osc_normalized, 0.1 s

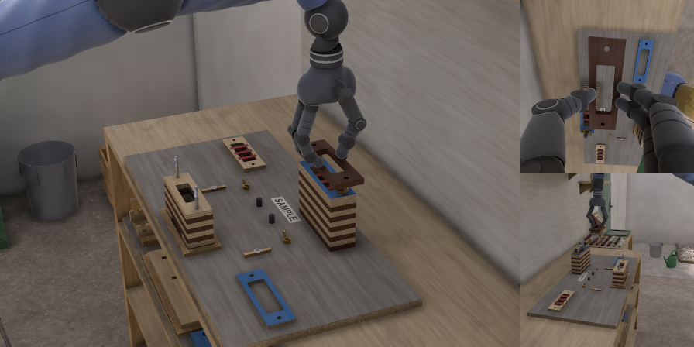R 821 -388 290, 2 0 -100, -100 1 -2, 33, tips 0 -31 177, 15 25 178, -15 25 179. Base. Camera 199 -1721 1025, 30 83 -47, 93 -36 -3

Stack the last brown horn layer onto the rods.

[-0.085, 0.113, 0.044, 0.000, 0.000, 0.000, 0.76, 0.000, 0.000, 0.000, 0.000, 0.000, 0.000, 0.000, 0.000, 0.000, 0.000, 0.000, 0.000]
